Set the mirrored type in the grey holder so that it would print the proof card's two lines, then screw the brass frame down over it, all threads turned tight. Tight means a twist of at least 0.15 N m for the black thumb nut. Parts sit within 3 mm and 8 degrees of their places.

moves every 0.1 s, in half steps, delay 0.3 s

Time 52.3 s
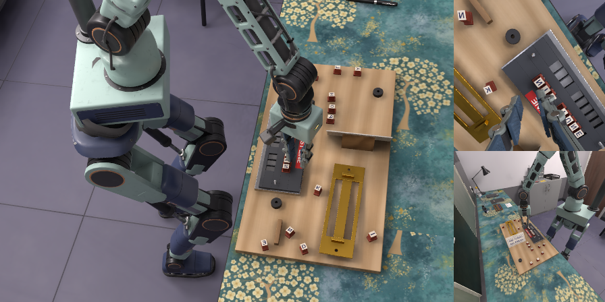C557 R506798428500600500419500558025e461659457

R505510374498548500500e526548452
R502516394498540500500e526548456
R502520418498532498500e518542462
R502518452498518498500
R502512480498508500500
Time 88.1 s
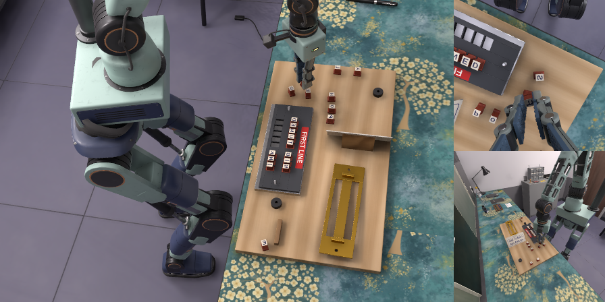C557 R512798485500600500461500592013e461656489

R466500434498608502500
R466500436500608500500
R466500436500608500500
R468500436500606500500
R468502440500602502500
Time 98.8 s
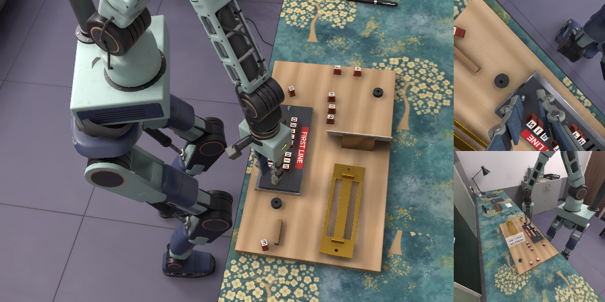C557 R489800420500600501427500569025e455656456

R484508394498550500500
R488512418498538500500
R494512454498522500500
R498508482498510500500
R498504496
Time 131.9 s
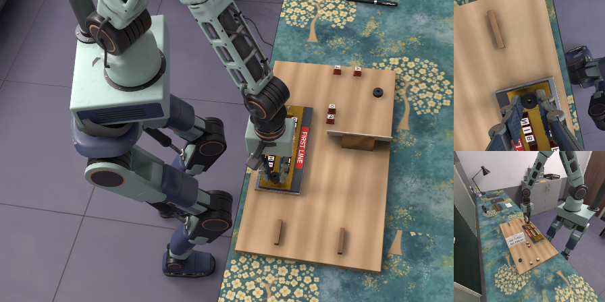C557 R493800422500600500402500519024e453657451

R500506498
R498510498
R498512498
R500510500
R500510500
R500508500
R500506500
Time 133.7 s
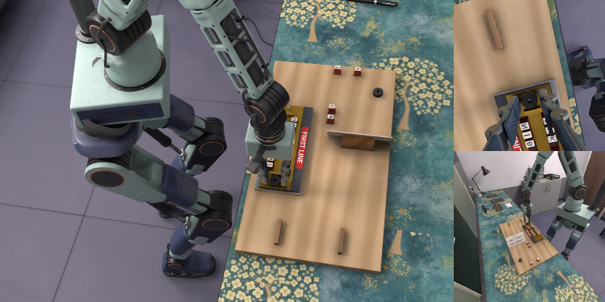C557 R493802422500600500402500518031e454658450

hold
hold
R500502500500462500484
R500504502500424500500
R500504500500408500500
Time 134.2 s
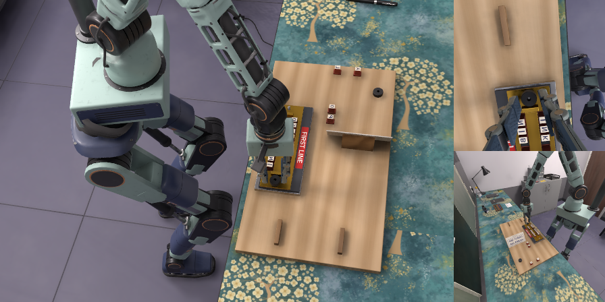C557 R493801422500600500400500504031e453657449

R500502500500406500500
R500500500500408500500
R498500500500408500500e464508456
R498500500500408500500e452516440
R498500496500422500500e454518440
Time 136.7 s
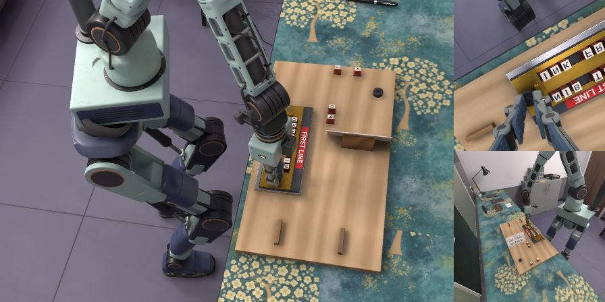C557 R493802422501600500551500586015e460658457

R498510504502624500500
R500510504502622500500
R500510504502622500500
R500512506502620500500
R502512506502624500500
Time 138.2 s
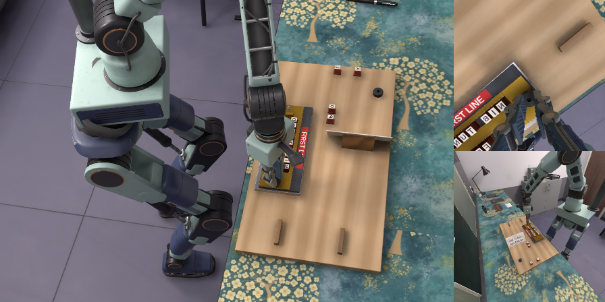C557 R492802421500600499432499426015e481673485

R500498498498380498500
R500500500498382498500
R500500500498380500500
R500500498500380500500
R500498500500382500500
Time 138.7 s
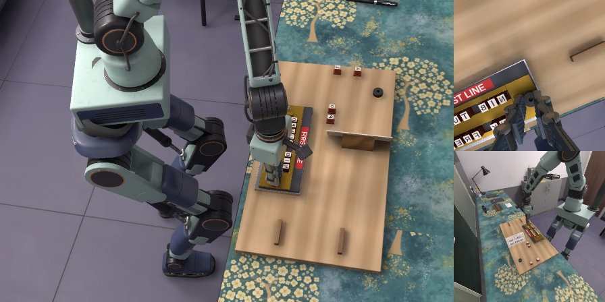C557 R492802422500600500474500403015e478669481

R500498500498380500500
R500500500498384500500
R500500498500382500500
R500500498500380500500
R500500500500380500500
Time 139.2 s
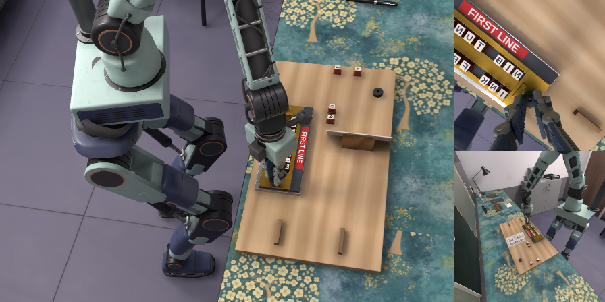C557 R493802422500600500576500435015e470663472

R500500500500380500500
R498500500500382500500
R500500500500380500500
R500500500498380500500
R500500500498382500500
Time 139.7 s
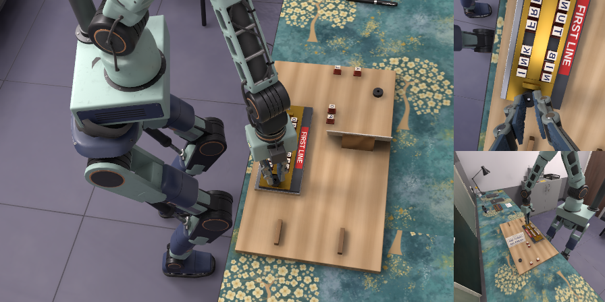C557 R493802422500600500592500538015e463659462

R498500500500380500500
R498500498500380500500
R500500498500382500500
R500500500500382500500
R500500500500382500500
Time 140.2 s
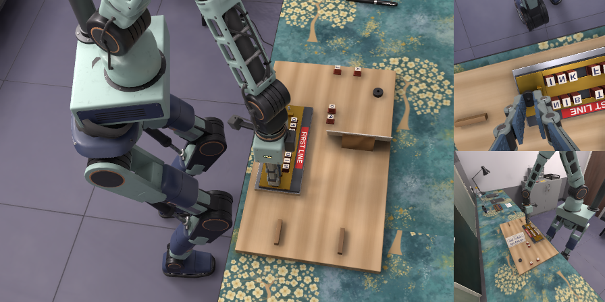C557 R493802422500600500506500600015e457658454

R500500500500382500500
R500500500498382500500
R498500500498380500500e482502476
R498500500500380500500
R500502500500382500500
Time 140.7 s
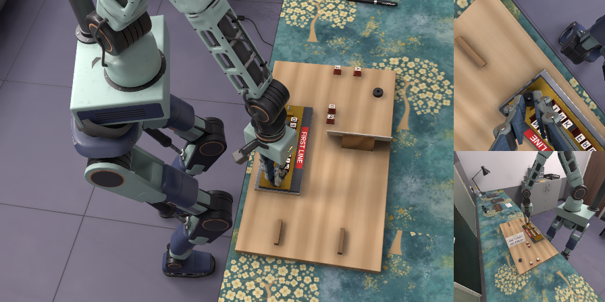C557 R493802422500600500413500550015e451658446

R500502498500382500500
R500500500500380500500
R498500500500380500500e468514458
R498500500500390500500e454524440
R500500498500432500500
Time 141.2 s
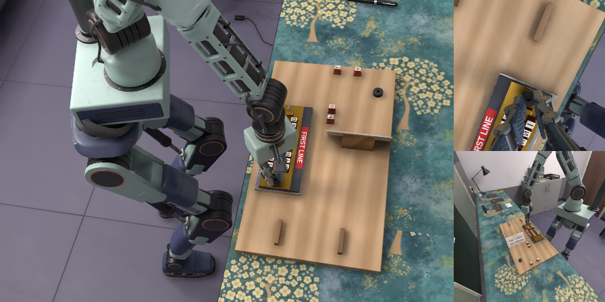C557 R493802422500600500417500445015e445659438

Re484510480
R502500502500496500500
hold
R500502500500510500500
R500508500500550500500
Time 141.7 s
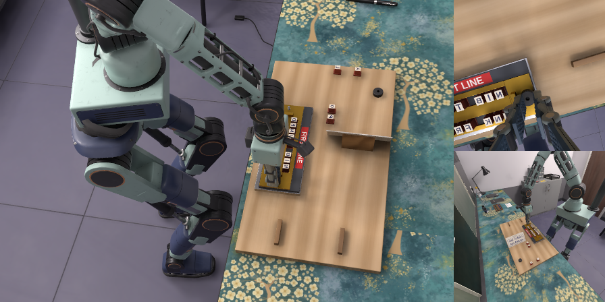C557 R493802422500600500478500402015e437663428

R500512500500594500500
R500510500500614500500
R500510500500620500500
R500510500500622500500
R502510500500622500500
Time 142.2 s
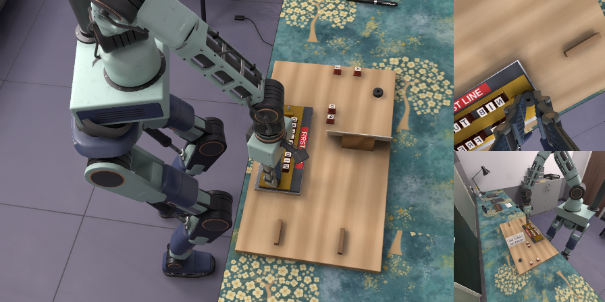C557 R493802422500600500446500416015e440662430

R502510498500622500500
R502510498500622500500
R500510498500620500500
R500510498500620500500
R500510498500622500500
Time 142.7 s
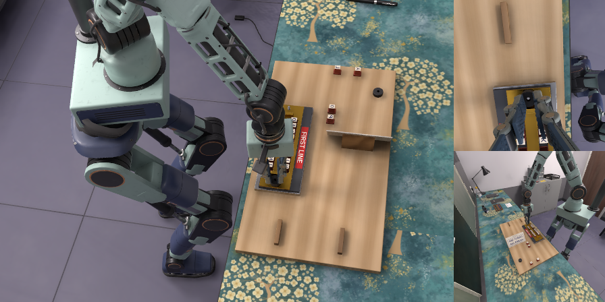C557 R493802422500600500401500512015e447659439

R500510498500620502500
R498510498502620502500
R498510498502620500500
R498510498500620500500
R498510500500622502500
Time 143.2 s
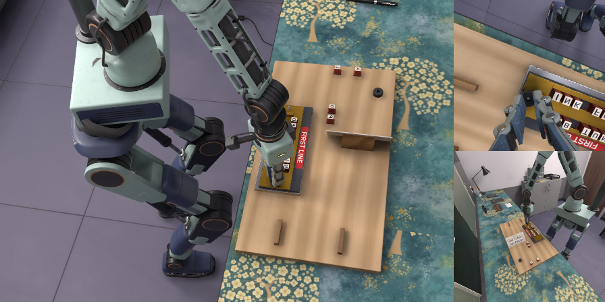C557 R493802422500600500466500594015e453658448

R498510500502622502500
R498510502502620500500
R498510502502620500500
R498510504502622502500
R498510504502620502500
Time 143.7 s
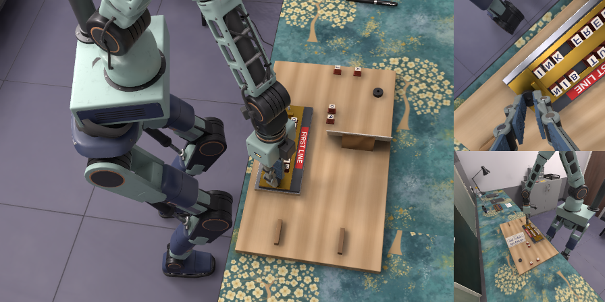C557 R493802422500600500570500572015e459659456

R500510504502620500500
R500510506502618500500
R500510506502620500500
R502510506502620500500
R502512506502618500500
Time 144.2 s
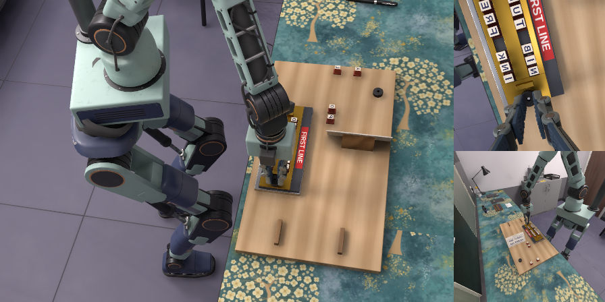C557 R493802421500600500595500469015e466661464

R502512506502620500500
R502512506502620500500
R502512506502620500500
R504510506502620500500
R504506506502618500500
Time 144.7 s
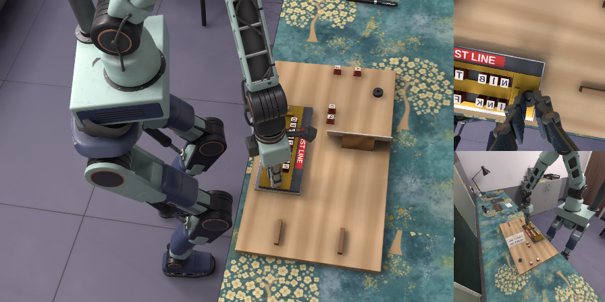C557 R492802421500600500515500401015e473664473

R502500504502604500500
R502498504502524500500
R500498500500434500500
R500500500500388500500
R500500500500380500500
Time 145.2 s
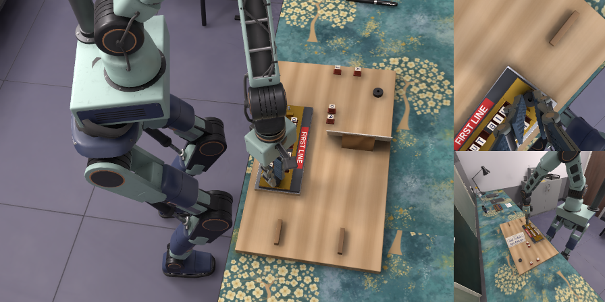C557 R493802422500600500421500439015e480671483

R500498500498380500500
R500498500498380498500
R500500500500380500500
R498500498500382500500
R500500500500382500500
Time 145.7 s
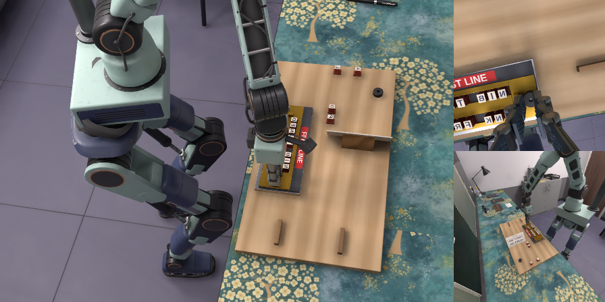C557 R493802422500600500496500400015e474665476

R500500500500382500500
R500500500498382500500
R500500498498382500500
R498500500500382500500
R500500500500380500500
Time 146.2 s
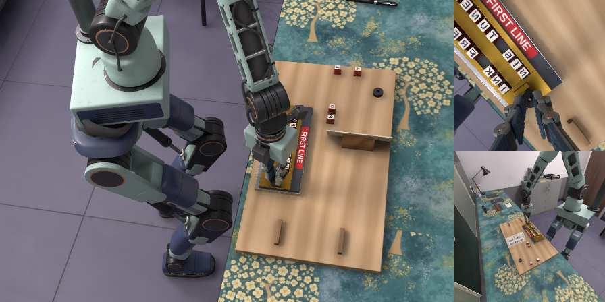C557 R493802422500600500588500453015e467661466

R500500500500380500500
R500500500500382500500
R500500498500382500500
R498500498500380500500
R498500500498382500500
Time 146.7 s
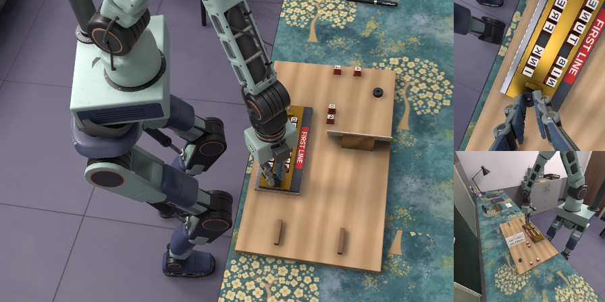C557 R493802422500600500581500558015e460658458

R500500500498380500500
R500500500500380500500
R500500500500382500500
R500500500500382500500
R500500500500382500500
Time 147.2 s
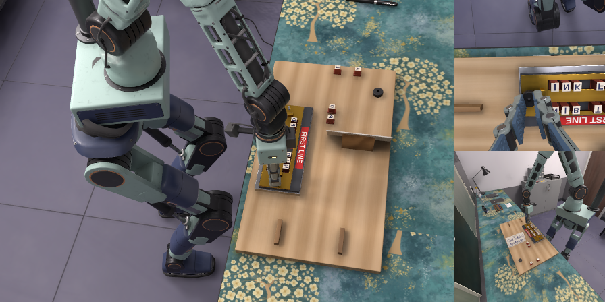C557 R493802422500600499483501599015e454658450

R500500498500382500500
R498500500498380500500
R498502500498382500500
R498502500500384500500
R500500500500380500500
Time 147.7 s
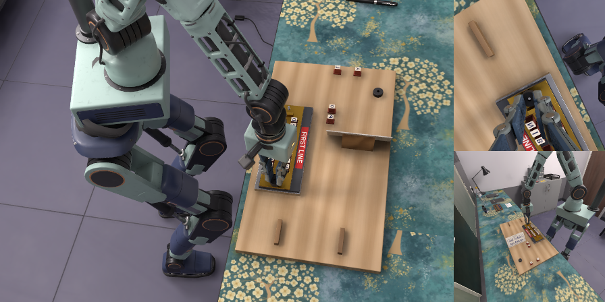C557 R493802422500600500404500529015e448659441

R500500500500382500500
R500500500500380500500
R498500498500390500500e462524450
R500500500500432500500
R500500498500474500500e486510480
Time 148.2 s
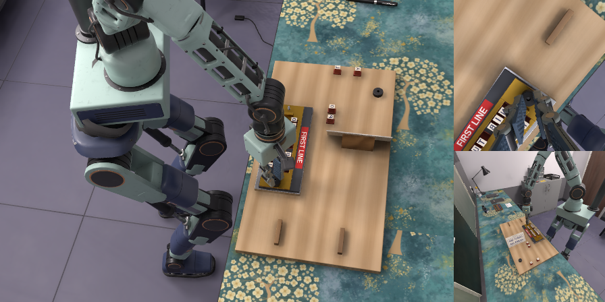C557 R493802422500600500431500427015e441661433

hold
hold
R500508502500550500500
R500514502500600500500
R502510502500620500500
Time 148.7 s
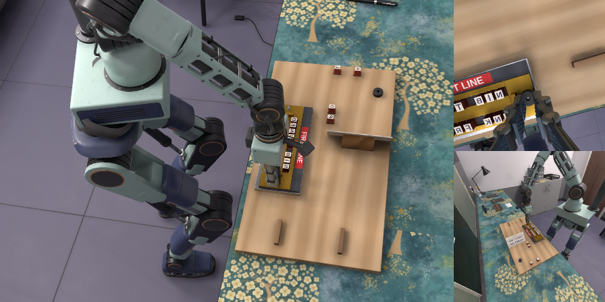C557 R493802422500600500479500402015e436664425

R502510500500620500500
R502510500500618500500
R502510498500622500500
R502510498500622500500
R502510498500622500500
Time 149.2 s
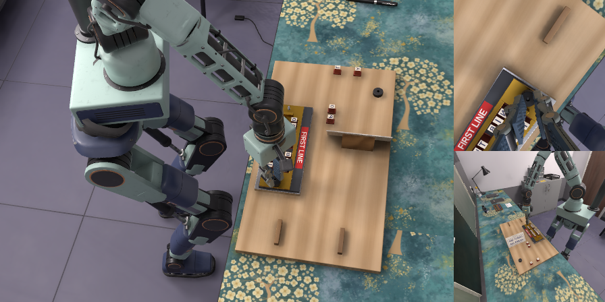C557 R492802422500600500415500447015e441661432

R502510496500622500500
R500510496500618500500
R500510496500620500500
R500510496500622500500
R498510496502620500500
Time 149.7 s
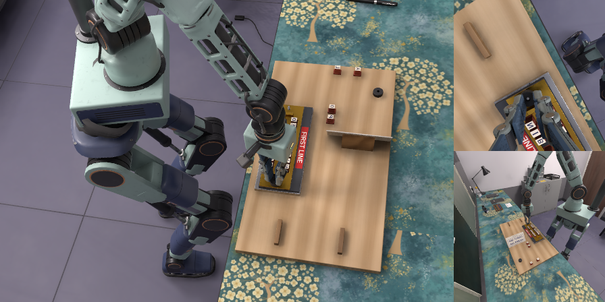C557 R493802422500600500415500553015e448659441

R498510498502622500500
R498510498500622502500
R496510500500620502500
R496510500502620502500
R496510502502622500500
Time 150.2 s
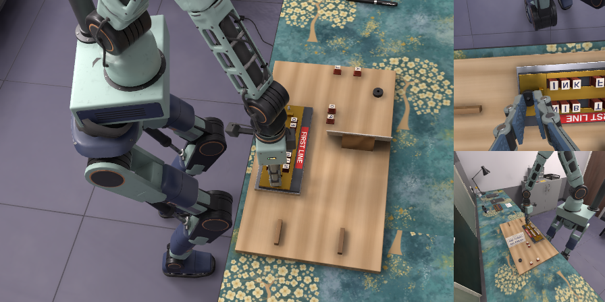C557 R493802422501600500510499600015e454658449

R496510502502620502500
R498510504502620502500
R498510504502620500500
R498510506502622500500
R500510506502622500500
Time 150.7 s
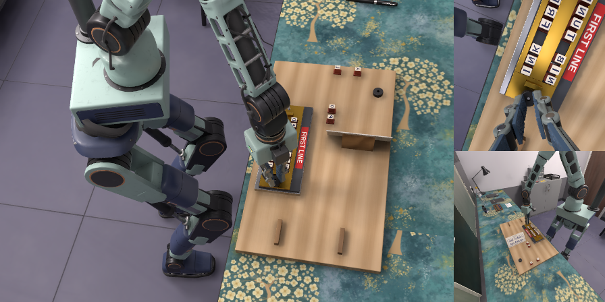C557 R493803421500600500594500535015e461659457

R500510506502620500500
R502510506502618500500
R502510506502620500500
R502510506502622500500
R502512504502622500500
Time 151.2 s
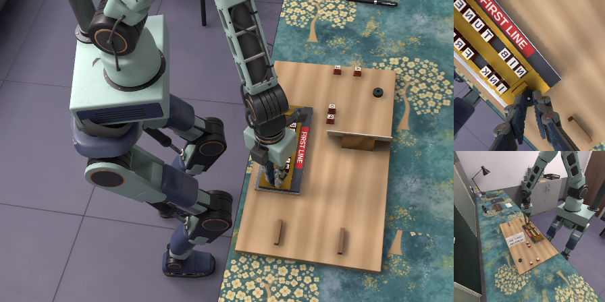C557 R492803421500600500573500432015e467661466

R502512504502622500500
R502510504502620500500
R502504506502622500500
R502500504504602500500
R502498504502522500500
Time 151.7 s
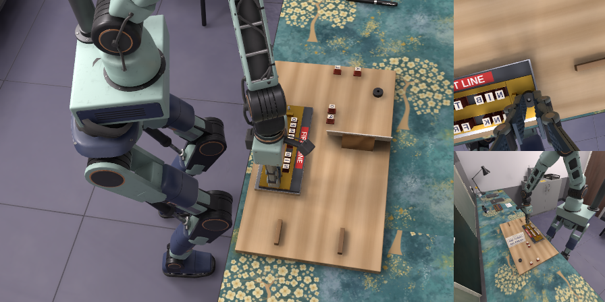C557 R492803421500600499472500404015e475666476

R500498500500432500500
R500498500498390500500
R500500498498380500500
R500500500500380500500
R500500500500380500500
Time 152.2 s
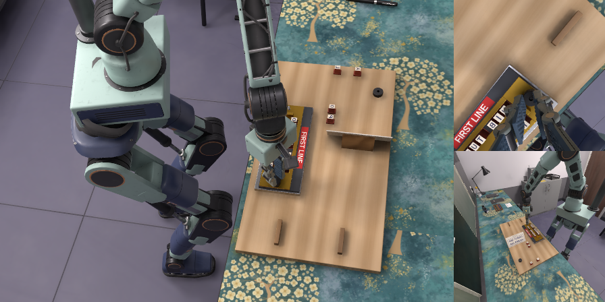C557 R493802422500600500435500424015e478668480

R500498500498380500500
R500500500498382500500
R498500500500380500500
R498500498500382500500
R500500498500380500500
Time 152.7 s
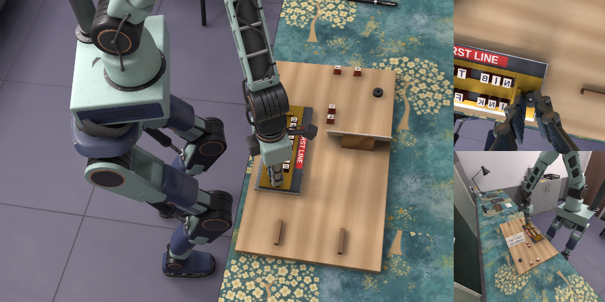C557 R493802422500600500540500408015e470662471

R500500500500382500500
R500500500500380500500
R500500500500380500500
R500500500500382500500
R500500500500380500500
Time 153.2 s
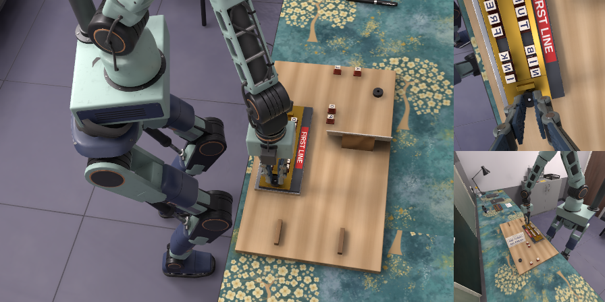C557 R493802422500600500600500495015e463659461

R498500500500382500500
R500500498498380500500
R500500498498384500500
R500500500500382500500
R498500500500380500500
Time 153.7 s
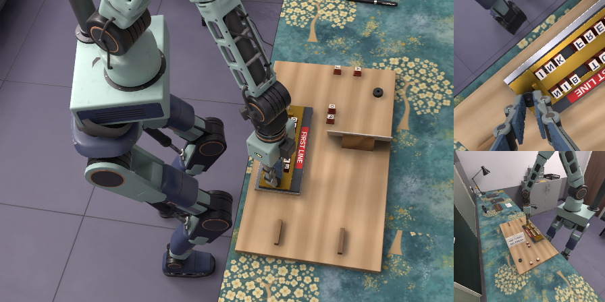C557 R493802422500600500548500588015e457658453

R498500500500382500500
R500500500500380500500
R500500500500382500500
R500500500500384500500
R498500500500380500500
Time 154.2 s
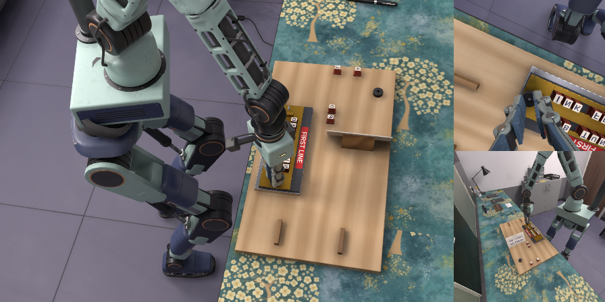C557 R492802422500600500443500582015e451658445

R500500498500380500500
R500500498498382500500
R500502500498380500500
R498502502500382500500
R500500500500382500500
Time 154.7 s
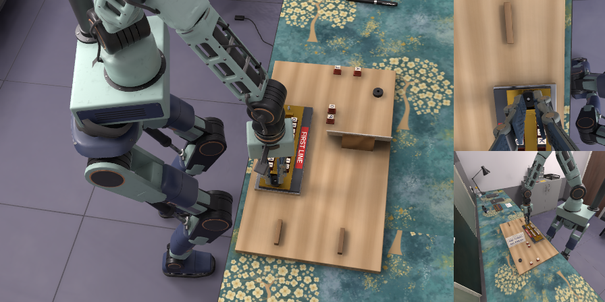C557 R493802422500600500401500486015e445660437

R498500500500390500500e460526448
R500500500500430500500
R500500498500476500500
R502500500
hold
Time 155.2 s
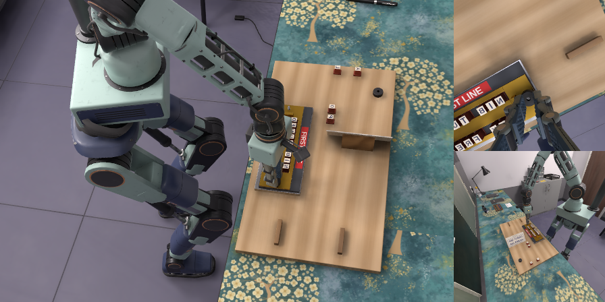C557 R493802422500600500468500405015e437664426

hold
hold
R500506500500550500500
R500512500500598500500
R502510502500616500500
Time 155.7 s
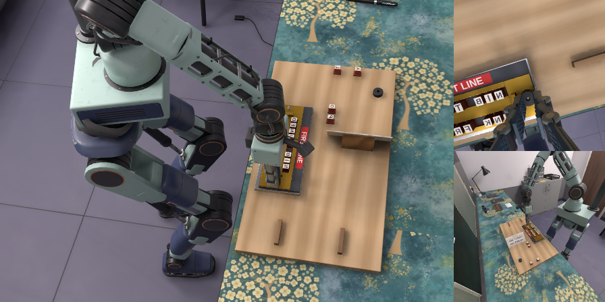C557 R493802422500600500478500402015e435665425

R502510500500618500500
R502510498500620500500
R502510498500622500500
R502510498500620500500
R502510498500620500500
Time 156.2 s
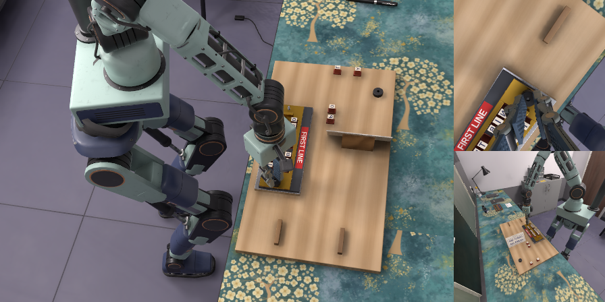C557 R492803422500600500415500447015e441662431

R500510496500618500500
R500510496500620500500
R500510496500622502500
R498510496500620502500
R498510498500618502500
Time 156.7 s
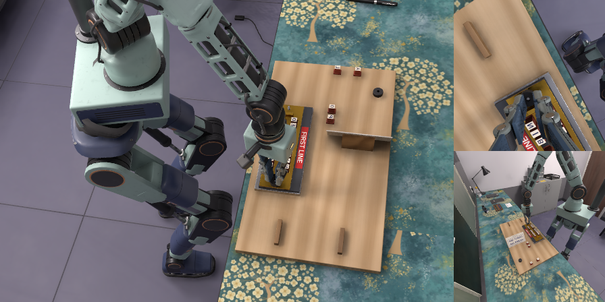C557 R493803422501600500415500552015e448659440

R498510498500620500500
R496510498500622500500
R496510500502622502500
R496510500502620502500
R498510502502618502500
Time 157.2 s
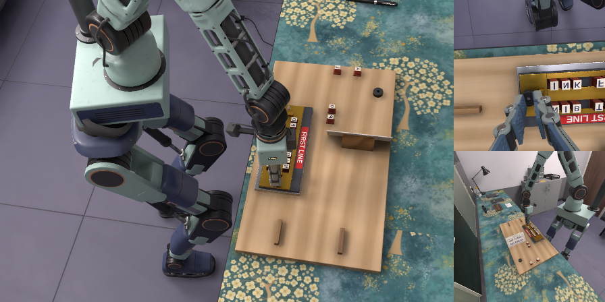C557 R493803422501600500509500600015e454658448

R498510502502620500500
R498510504502620500500
R498510504502620502500
R498510504502620502500
R500510506502622500500
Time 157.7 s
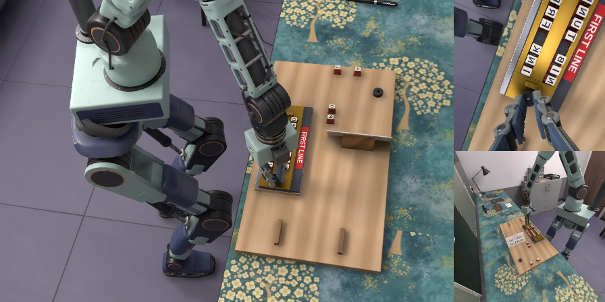C557 R493803421500600500594500535015e461659456

R500510506500618500500
R500510506502618500500
R502510506502620500500
R504512504500620500500
R502512504500622500500
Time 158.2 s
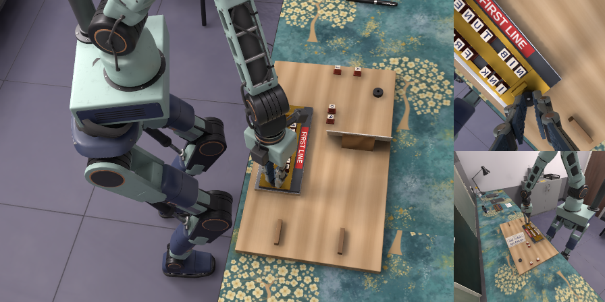C557 R492803421500600500573500431015e468661466

R502512502500622498500
R502510500502620500500
R500506504502620500500
R500500504500604500517
R500496506500528500500
